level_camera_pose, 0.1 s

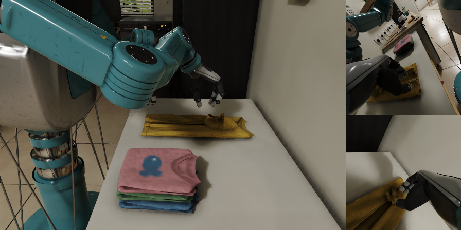R 106 322 747, 1 100 2, 96 -2 27, 25, tips 15 27 124, 21 67 125, 4 67 125. L -85 336 800, 0 99 -14, -34 13 93, 24, tips 15 -28 124, 21 -66 125, 5 -68 125. Base. Camera 1152, 0 44 90, 100 0 0
R527580437501600502596498527025t500500500i500500500m500500500 L479584450500599486466513593024t500500500i500500500m500500500 B500500500

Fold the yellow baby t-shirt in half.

R521581433501600504595498532025 L479584451500599486457512589025t500502500i500499500m500502500
